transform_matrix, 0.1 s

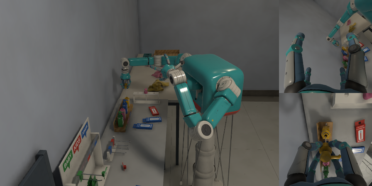R 463 -574 1046, 2 -1 -100, -39 92 -1, 26, tips 0 -19 124, 20 0 124, 0 20 123, -20 0 123. L 347 70 1419, 3 -100 -7, -97 -1 -22, 126, tips 0 73 123, 73 0 123, 0 -73 123, -73 0 123. Base. Camera 817 1456 1956, -20 -88 -43, -97 25 -5
right matrix: -0.919 -0.393 0.022 0.463 -0.393 0.919 -0.005 -0.574 -0.018 -0.013 -1.000 1.046; gripper: 0.026; thumb: 0.000 -0.019 0.124; index: 0.020 0.000 0.124; middle: 0.000 0.020 0.123; ring: -0.020 0.000 0.123
left matrix: -0.223 -0.974 0.026 0.347 -0.074 -0.010 -0.997 0.070 0.972 -0.225 -0.070 1.419; gripper: 0.126; thumb: 0.000 0.073 0.123; index: 0.073 0.000 0.123; middle: 0.000 -0.073 0.123; ring: -0.073 0.000 0.123
base: 0.000 0.000 0.000

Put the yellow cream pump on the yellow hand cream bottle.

right matrix: -0.919 -0.393 0.022 0.462 -0.393 0.919 -0.005 -0.575 -0.018 -0.013 -1.000 1.019; gripper: 0.012; thumb: 0.000 -0.012 0.120; index: 0.008 0.000 0.119; middle: 0.001 0.009 0.119; ring: -0.010 0.000 0.118
left matrix: -0.224 -0.974 0.026 0.347 -0.074 -0.010 -0.997 0.070 0.972 -0.225 -0.070 1.419
